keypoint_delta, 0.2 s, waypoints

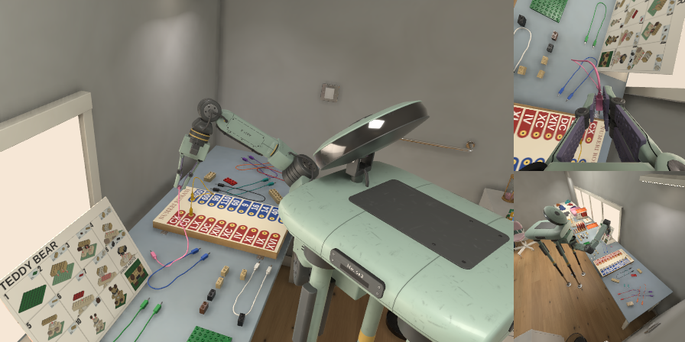R -190 669 1156, -31 91 -29, -95 -32 1, 11. Base. Camera 1749, 3 47 88, 100 -7 0

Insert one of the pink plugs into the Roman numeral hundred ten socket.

R516472507475483478496489483 B500500500
